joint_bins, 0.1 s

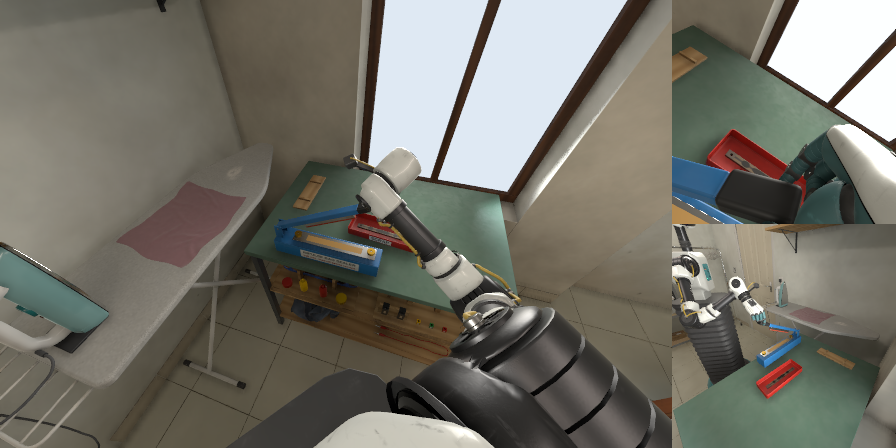R joints 10 40 117 15 -97 63, 452 -434 310, 12 10 -99, 64 -77 0, 19, tips 15 23 124, 15 69 125, 6 45 63, -10 43 56, -22 42 51. Torso joints 449. Base. Head -33 46. Camera 59 -49 793, 58 -37 -72, -54 -84 0

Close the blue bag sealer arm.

127 116 117 108 130 114 10 128 128 128 128 128 128 128 128 128 128 128 128 128 128 128 128 128 128 128 128 128
